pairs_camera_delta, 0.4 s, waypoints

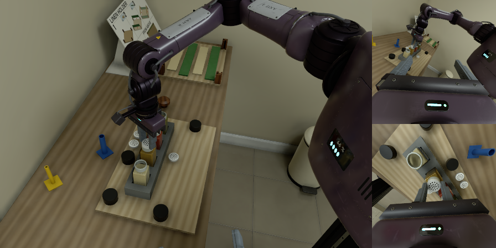R -117 52 885, -6 71 70, -73 -51 46, 34. L 19 187 435, 1 -57 82, 92 -31 -23, 110. Camera 805, 7 -71 -70

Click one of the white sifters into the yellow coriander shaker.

R: position x=+1 y=-1 z=-2 rotation rx=+0.2 ry=+0.4 rz=+0.6 grip=-10 | L: position x=+2 y=+0 z=+0 rotation rx=+0.0 ry=-0.1 rz=+0.1
